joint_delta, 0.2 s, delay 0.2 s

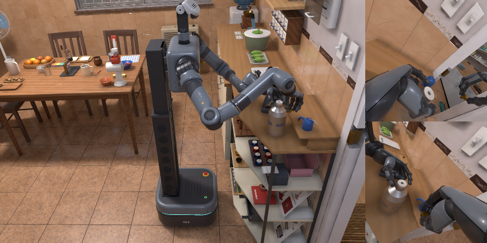R joints 24 58 -1 108 76 -84 -13, 577 -320 247, 1 0 -100, 76 65 1, 13, tips 17 34 123, 25 62 124, 6 63 124, -14 59 121. L joints 37 23 -62 102 -7 -40 142, 558 -180 202, 16 -95 -29, -96 -21 18, 32, tips 17 -13 124, 26 -79 125, 6 -44 73, -13 -40 65. Torso joints 749. Base. Camera 183 -1582 1036, -9 82 -56, 100 7 -6

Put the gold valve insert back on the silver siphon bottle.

R501499498501499500502487t504525490i499484494m500492497r500500500 L487526507527507502493516t500513500i501487500m500499501r500500501 B500500500
